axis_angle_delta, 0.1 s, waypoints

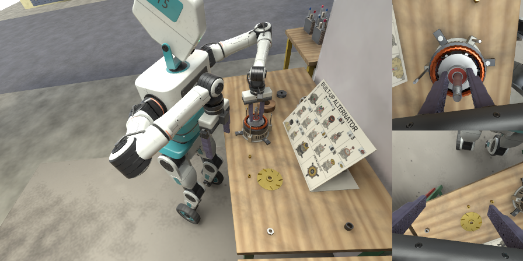R 333 -167 277, 0 0 -100, 0 100 0, 128. L 351 176 111, 1 0 -100, -80 -61 0, 38. Base. Camera 626 -603 887, -47 53 -71, 83 53 -16

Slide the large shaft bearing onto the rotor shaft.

right position: 0.0 0.0 0.0
left position: 0.0 0.0 0.1; rotation: 0.70 0.69 -0.15 0.6; gripper: 4.8
base: 0.0 0.0 0.0
